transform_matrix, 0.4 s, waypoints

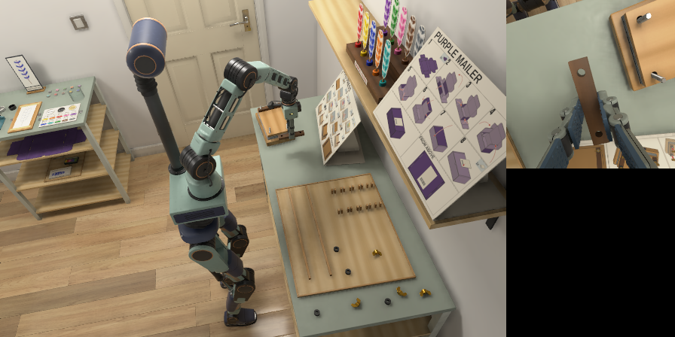R 437 312 128, 0 -1 -100, 0 100 -1, 23. Base. Camera 222 -1045 1399, 0 68 -73, 98 -14 -12
matrix: -1.000 -0.001 -0.002 0.437 -0.001 1.000 -0.012 0.312 0.002 -0.012 -1.000 0.128; gripper: 0.023
base: 0.000 0.000 0.000

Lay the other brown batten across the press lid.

matrix: -0.997 -0.083 -0.004 0.404 -0.083 0.997 -0.002 0.439 0.004 -0.001 -1.000 0.135; gripper: 0.010
